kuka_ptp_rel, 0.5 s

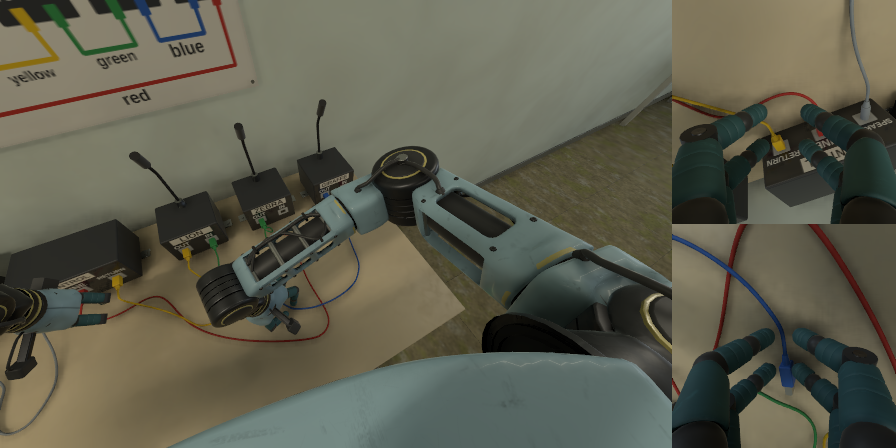R joints 77 -2 -107 100 67 -92 -22, 319 46 21, 18 -22 -96, -59 75 -28, 14, tips 18 -15 131, 19 15 131, -19 15 131, -19 -15 131. L joints 47 97 -66 129 -118 64 123, 393 407 87, 30 15 -94, 12 97 20, 28, tips 19 22 131, 19 -22 131, -19 -22 131, -19 22 131. Torso joints 651. Base. Head -17 55. Camera 121 -18 580, 55 -17 -82, -29 -96 0

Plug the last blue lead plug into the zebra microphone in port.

R: PTP_REL {A1 -1.95, A2 9.61, A3 3.40, A4 3.54, A5 1.98, A6 8.48, A7 -6.73}
R: GRIP(15.1)
L: PTP_REL {A1 -0.02, A2 0.06, A3 -0.03, A4 -0.03, A5 0.03, A6 -0.10, A7 -0.05}
L: GRIP(27.5)
